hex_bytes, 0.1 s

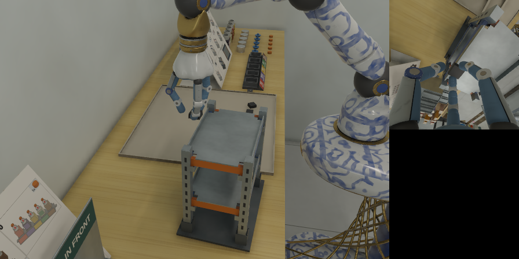R -5 434 748, -1 100 -1, 96 0 -27, 30, tips 0 -28 147, 20 8 151, -18 6 150. Base. Camera 749, 0 55 84, 100 0 0

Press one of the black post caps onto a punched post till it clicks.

800800800800800800E548008008008008008008008008008008E5800
